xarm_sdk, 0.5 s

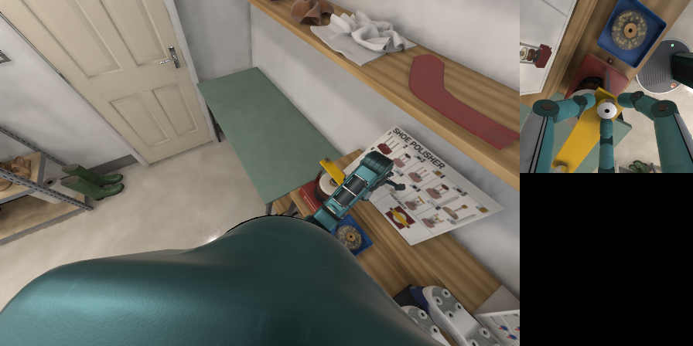R 487 -268 298, 0 0 -100, -70 71 0, 35, tips 0 -26 152, 22 13 153, -22 13 153. Camera 95 19 929, 49 14 -86, 27 -96 0
arm.set_servo_cartesian([486.8, -268.0, 298.3, -179.8, -0.1, -135.4])
arm.set_gripper_position(200)
arm.move_thumb(0.0, -25.5, 152.2)
arm.move_index(22.4, 12.9, 152.6)
arm.move_middle(-22.3, 12.9, 152.8)

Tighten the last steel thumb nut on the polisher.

arm.set_servo_cartesian([486.3, -267.5, 297.5, -180.2, 0.2, -141.0])
arm.set_gripper_position(51)
arm.move_thumb(0.0, -16.9, 152.3)
arm.move_index(14.2, 8.1, 151.7)
arm.move_middle(-17.3, 9.6, 152.0)
